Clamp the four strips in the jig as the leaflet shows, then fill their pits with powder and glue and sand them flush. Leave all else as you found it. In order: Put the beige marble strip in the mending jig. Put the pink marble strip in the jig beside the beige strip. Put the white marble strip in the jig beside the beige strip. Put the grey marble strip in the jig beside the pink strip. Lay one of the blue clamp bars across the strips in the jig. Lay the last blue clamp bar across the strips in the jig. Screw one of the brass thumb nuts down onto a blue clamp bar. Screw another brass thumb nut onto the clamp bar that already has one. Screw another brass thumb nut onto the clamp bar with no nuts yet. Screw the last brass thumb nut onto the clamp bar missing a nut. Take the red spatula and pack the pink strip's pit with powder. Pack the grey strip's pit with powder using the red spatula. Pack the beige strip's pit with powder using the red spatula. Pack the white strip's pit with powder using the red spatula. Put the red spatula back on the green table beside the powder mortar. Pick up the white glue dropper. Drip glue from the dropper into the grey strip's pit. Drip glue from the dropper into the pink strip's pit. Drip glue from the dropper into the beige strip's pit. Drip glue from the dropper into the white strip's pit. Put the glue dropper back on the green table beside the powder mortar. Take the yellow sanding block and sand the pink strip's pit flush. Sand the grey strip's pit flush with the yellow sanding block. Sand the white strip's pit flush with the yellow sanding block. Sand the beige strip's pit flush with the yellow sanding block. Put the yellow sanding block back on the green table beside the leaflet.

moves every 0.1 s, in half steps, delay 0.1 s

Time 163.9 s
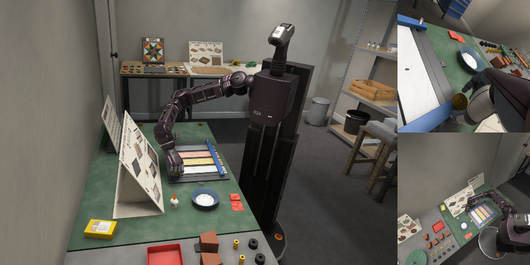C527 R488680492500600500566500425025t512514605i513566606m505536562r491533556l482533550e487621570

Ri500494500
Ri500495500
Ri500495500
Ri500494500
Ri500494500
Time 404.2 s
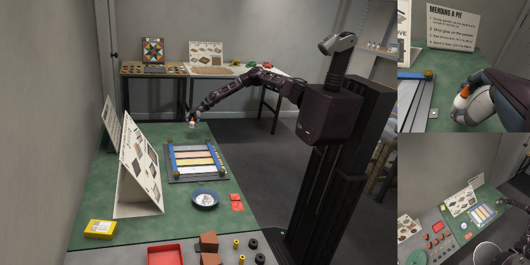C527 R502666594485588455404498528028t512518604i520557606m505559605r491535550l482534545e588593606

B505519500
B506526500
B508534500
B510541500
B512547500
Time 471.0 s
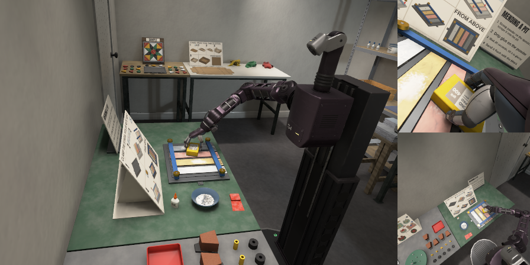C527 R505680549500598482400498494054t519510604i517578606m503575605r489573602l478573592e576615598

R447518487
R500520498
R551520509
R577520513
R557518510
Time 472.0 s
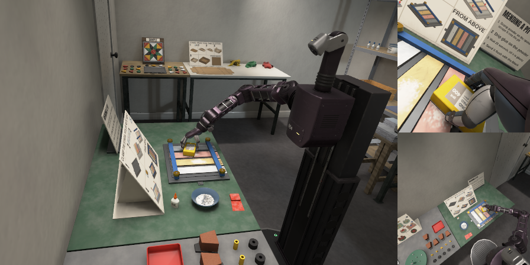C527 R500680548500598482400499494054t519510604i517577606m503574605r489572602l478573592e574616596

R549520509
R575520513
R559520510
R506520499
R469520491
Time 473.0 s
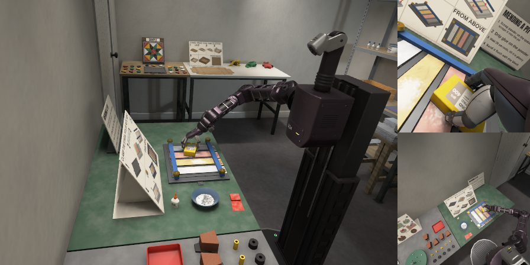C527 R503680549500598482400499494054t519510604i517577606m503574605r489572602l478573592e576616598

R502478498500504496500
R502454496500516498500
R507434495500528500500
R507424493502532500500
R505430492500532500500
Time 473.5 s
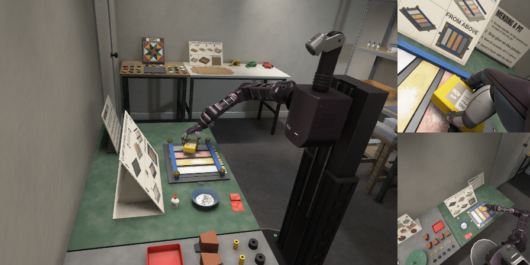C527 R504670548499598482400500508054t518510604i517578606m502575605r489573602l478573592e576612599

R503448494500524500500
R502464496500518500500
R502482496
hold
Rt500538488i500483501l499501500
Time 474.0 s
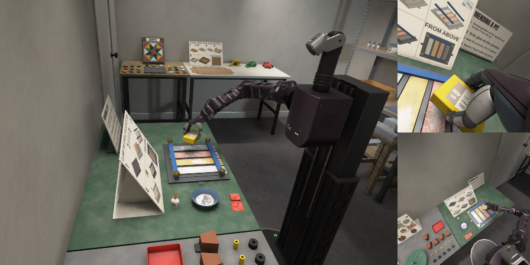C527 R504660548496598483403500524054t518510604i517578606m502575605r489573602l478573592e575611599

hold
hold
B500502500
B500508500
B500516500
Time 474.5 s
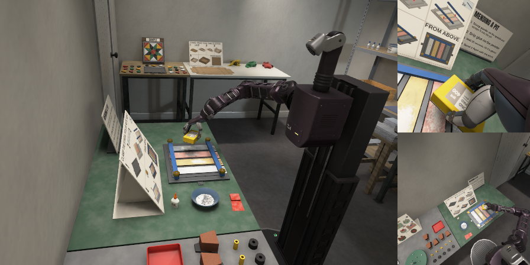C527 R504660547496598483403500524054t519510604i517578607m502575605r489573602l477574592e576611598

B501525500
B501533500
B502541500
B502548501
B502555501
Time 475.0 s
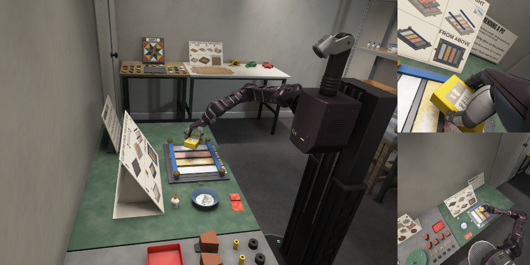C527 R507660531496598483403500524054t519510604i517578607m502575605r489573602l477574592e578611579

B502560500
B502565500
B502568501
B502571501
B503572500
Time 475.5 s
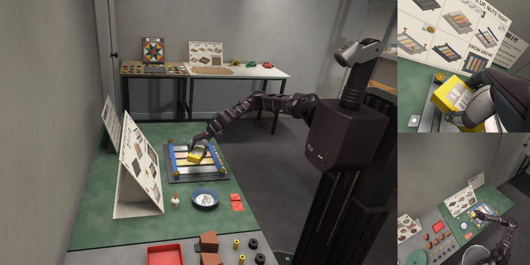C527 R511660501496598483403500523054t519510604i517578607m502575605r489573602l477574592e582611553

B503572500
B502571501
B502571501
B502568501
B502564500
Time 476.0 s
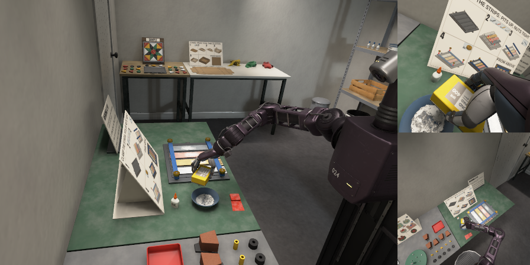C527 R517660464496598483403500523054t519510604i517578607m502575605r489573602l477574592e588611515

B502560500
B502554500
B502547501
B502539501
B501532501
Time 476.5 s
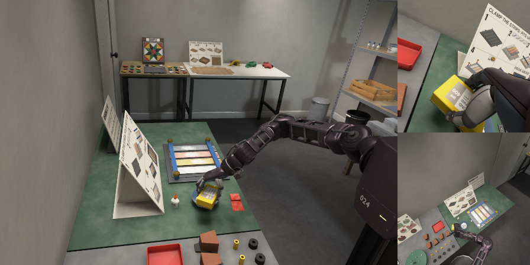C527 R522660433496598483403500523054t519510604i517578607m502575605r489573602l477574592e593611486

B501524500
B500516500
B501507500
B505503500
B514505500
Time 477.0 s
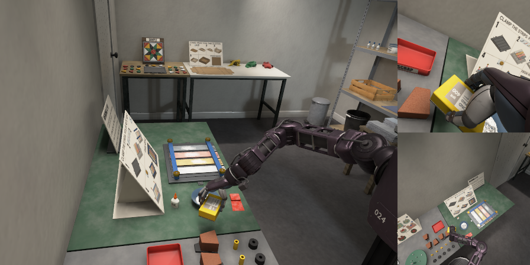C527 R524660422496598483403500523054t519510604i517578607m502575605r489573602l477574592e595611474

B526509500
B537513501
B547516501
B554518501
B559520501
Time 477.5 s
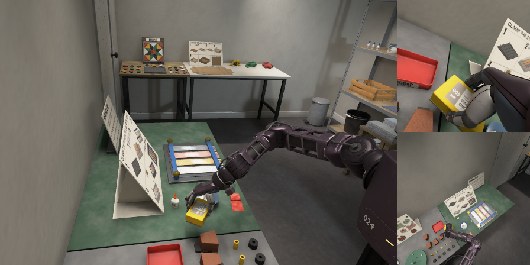C527 R508660412496598483403500523054t519510604i517578607m502575605r489573602l477574592e575611463

B563522501
B565522501
B563521501
B560521501
B554519501
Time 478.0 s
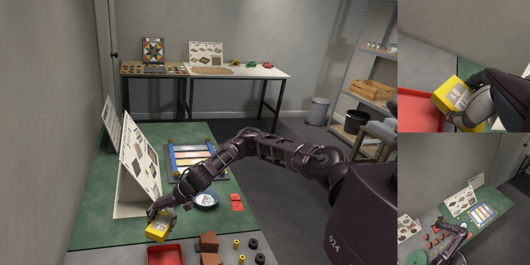C527 R477661394496598483403500522054t519510604i517578607m502575605r489573602l477574592e545611445

B547516501
B538513501
B528510500
B516506500
hold
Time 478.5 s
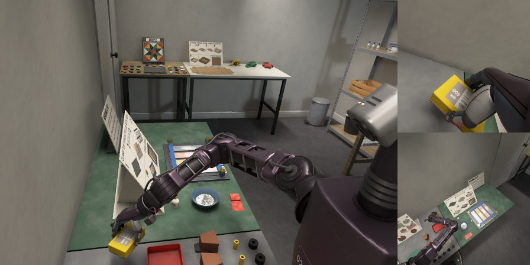C527 R458661383496598483402500522054t519510604i517578607m502575605r489573602l477574592e529611435

hold
hold
hold
hold
R494500501500506500500
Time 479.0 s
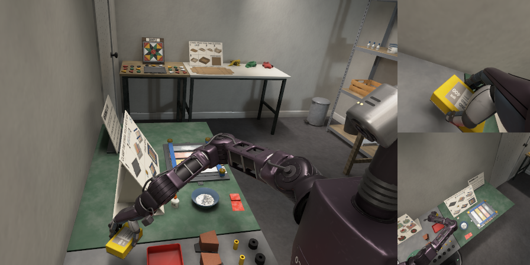C527 R458660383496598483402500522054t519510604i517578607m502575605r489573602l477574592e529611435

R487502509500514500500
R478504514500524500500t501538489l500499500
R470506519502532502500
R466506520502536502500
R463506522502536500500
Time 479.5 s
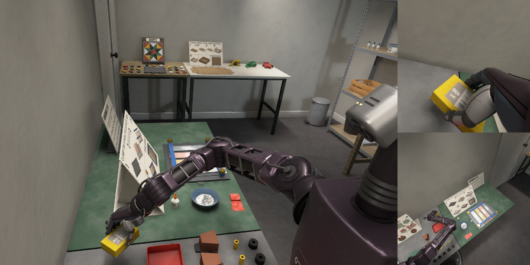C527 R454661386493598484407500537053t520511605i517578607m502575605r489573602l477573592e526613433

R464506520500538500500
R463508522500538502500t498537488l500501500e471512473
R463508522502538502500e469502474
R465508522502538500500e463490474
R467510523502538500500e462480476
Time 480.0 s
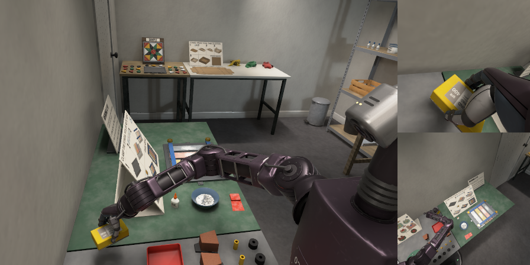C527 R443664392488598488426499568053t521511605i517578607m502575605r489573602l477574592e517616425

R469512527502538500500e462474476
R471514529500538502500t497537488l500499500e464472476
R474516533500538502500e468476476
R478518534502536500500e471486473
R480522536502538500500e473496469
